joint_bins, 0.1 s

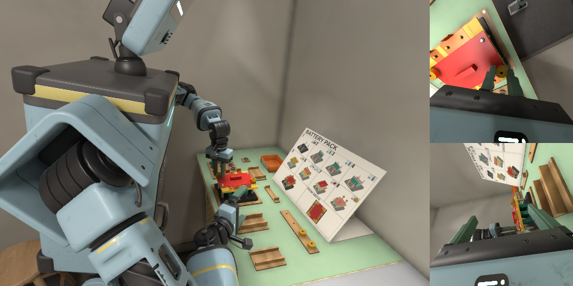R joints 49 32 -99 115 -68 -41 14, 328 62 129, 61 79 0, 1 -1 -100, 110. L joints 83 76 -100 136 -115 75 -61, 272 318 100, 0 1 -100, -82 58 0, 25. Torso joints 502. Base. Camera 182 -563 633, 7 91 -40, 100 -8 0

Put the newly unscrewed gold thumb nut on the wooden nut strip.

128 128 128 128 128 128 128 255 124 128 132 128 128 129 169 34 128 128 128 128
